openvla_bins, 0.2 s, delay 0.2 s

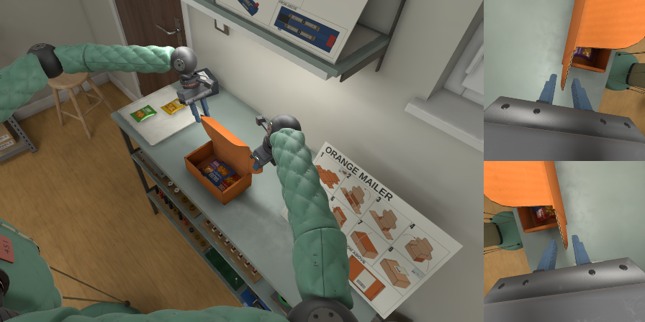R 60 8 1010, -24 42 88, 74 -51 45, 30. L -143 -162 1154, 22 80 55, -74 51 -45, 30. Base. Camera 948, 0 -64 -77

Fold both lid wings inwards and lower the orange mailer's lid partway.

128 128 128 128 129 129 0 128 129 128 128 127 128 0 128 128 128
